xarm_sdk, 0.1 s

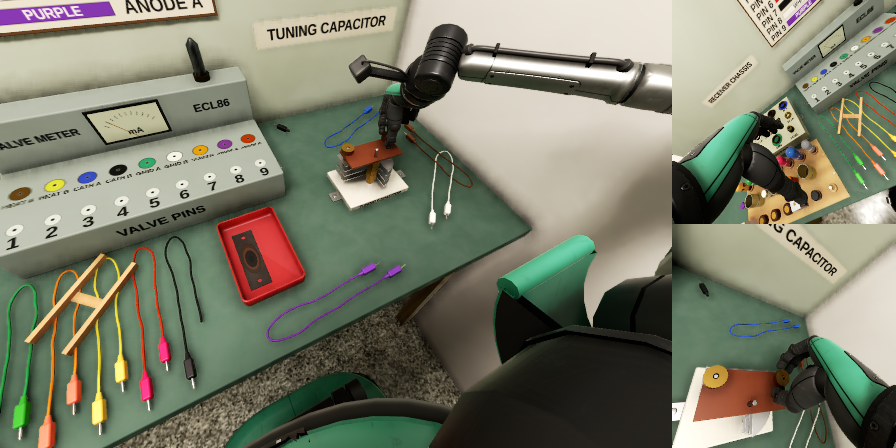R 505 -379 904, 0 0 -100, 89 -46 0, 28, tips 15 25 124, 24 69 126, 6 68 125, -10 40 61, -21 40 56. L 319 378 1071, 0 0 -100, -100 0 0, 96, tips 15 12 123, 21 -106 124, 4 -106 125, -13 -107 122, -28 -104 102. Base. Head -28 47. Camera 132 -37 1263, 49 -32 -81, -46 -89 7
right.set_servo_cartesian([505.4, -379.2, 903.7, -179.9, -0.1, 62.5])
right.set_gripper_position(250)
right.move_thumb(14.7, 25.4, 124.2)
right.move_index(23.9, 68.7, 125.9)
right.move_middle(5.7, 68.4, 125.3)
right.move_ring(-9.9, 40.3, 61.0)
right.move_little(-21.3, 39.7, 55.5)
left.set_servo_cartesian([319.3, 377.7, 1071.1, 180.0, 0.0, -90.0])
left.set_gripper_position(850)
left.move_thumb(15.1, 12.0, 123.1)
left.move_index(21.1, -105.7, 124.2)
left.move_middle(4.0, -106.2, 125.3)
left.move_ring(-12.5, -106.9, 121.5)
left.move_little(-28.1, -104.4, 102.2)
base.move(0.0, 0.0, 0.0)
head.move(-27.6, 47.0)

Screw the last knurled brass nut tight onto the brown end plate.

right.set_servo_cartesian([505.7, -380.9, 903.7, -180.3, -0.5, 88.8])
right.set_gripper_position(256)
right.move_thumb(14.8, 24.6, 124.2)
right.move_index(23.9, 68.9, 125.9)
right.move_middle(5.7, 67.7, 125.3)
right.move_ring(-10.0, 40.3, 62.2)
right.move_little(-21.3, 40.2, 57.1)
left.set_servo_cartesian([319.9, 378.0, 1071.0, 180.0, 0.0, -89.9])
base.move(-0.1, 0.0, 0.0)
